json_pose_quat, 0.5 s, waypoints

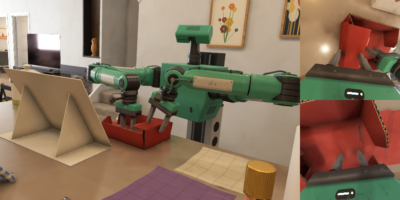R 535 23 935, 0 0 -100, 15 -99 0, 44. L 524 176 997, 5 -35 -94, 12 -93 35, 58. Base. Camera 1220 814 1286, -70 -68 -20, -70 71 6
{"right": {"position": [0.535, 0.023, 0.935], "rotation": [0.002, -0.997, -0.076, -0.002], "gripper": 0.044}, "left": {"position": [0.524, 0.176, 0.997], "rotation": [0.178, 0.982, 0.064, 0.015], "gripper": 0.058}, "base": [0.000, 0.000, 0.000]}

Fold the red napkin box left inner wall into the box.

{"right": {"position": [0.536, 0.022, 0.919], "rotation": [0.002, -0.997, -0.075, 0.001]}, "left": {"position": [0.526, 0.175, 0.983], "rotation": [0.101, 0.993, 0.065, 0.008], "gripper": 0.053}}
